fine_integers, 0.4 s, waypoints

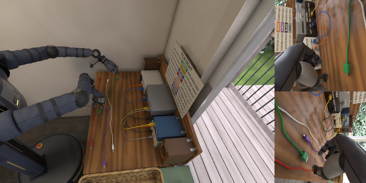R 499 -62 59, -37 -51 -78, 79 -61 3, 16, tips 15 25 124, 15 69 126, 7 44 74, -10 40 66, -22 39 60. L 759 192 97, 62 4 -78, -10 99 -2, 16, tips 15 -26 124, 15 -68 125, 7 -44 74, -10 -40 66, -21 -39 60. Base. Camera 381 -661 870, 41 54 -74, 85 -52 9
49868,-6226,5894,24249,11759,-8447,1633,1512,2477,12419,1527,6856,12551,654,4364,7386,-987,4023,6600,-2162,3928,5996,75949,19170,9682,-1335,24623,146,1565,1518,-2558,12441,1488,-6846,12532,669,-4400,7402,-992,-4025,6581,-2119,-3903,5962,0,0,0

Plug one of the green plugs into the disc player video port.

50587,-6259,1204,23876,12295,-8217,1650,1506,2432,12400,1517,6878,12542,649,4378,7375,-992,4023,6586,-2143,3930,6000,76018,19152,9617,-1330,24611,142,1538,1511,-2568,12441,1474,-6809,12525,665,-4401,7413,-997,-4017,6572,-2091,-3900,5967,3,0,8
